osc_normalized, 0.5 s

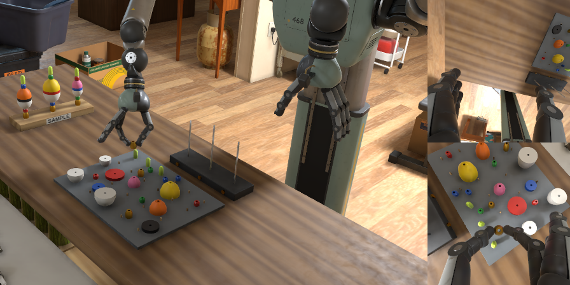R 489 -348 85, 38 33 -86, 76 -65 8, 14, tips 0 -17 145, 23 91 139, 0 15 146, -23 91 139. L 527 188 346, 0 0 -100, 0 -100 0, 126, tips 0 76 145, 23 -74 147, 0 -74 147, -23 -74 147. Base. Camera 1560 603 844, -75 -47 -46, -57 82 8

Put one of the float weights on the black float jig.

[-0.047, 0.192, 0.376, 0.002, 0.005, 0.529, 1.00, 0.000, 0.000, 0.000, 0.000, 0.000, 0.000, 0.000, 0.000, 0.000, 0.000, 0.000, 0.000, 0.000, 0.000, 0.000, 0.000, 0.000, 0.000, -1.00, 0.000, 0.000, 0.000, 0.000, 0.000, 0.000, 0.000, 0.000, 0.000, 0.000, 0.000, 0.000, 0.000, 0.000, 0.000]
